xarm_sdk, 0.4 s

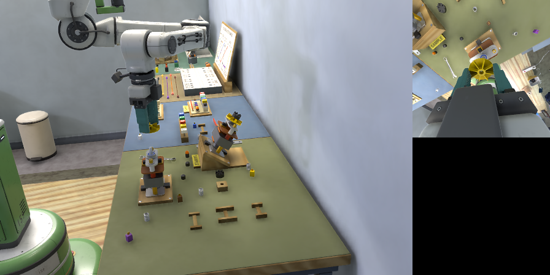R 531 -258 217, 0 1 -100, -38 -92 -1, 53. Base. Camera 606 -1280 608, 8 91 -40, 99 -11 -6
arm.set_servo_cartesian([530.5, -258.4, 217.0, -179.5, -0.1, -22.6])
arm.set_gripper_position(478)
base.move(0.0, 0.0, 0.0)

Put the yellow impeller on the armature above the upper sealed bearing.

arm.set_servo_cartesian([526.4, -263.5, 207.2, -179.7, -0.2, -22.5])
arm.set_gripper_position(437)
base.move(0.0, 0.2, 0.0)
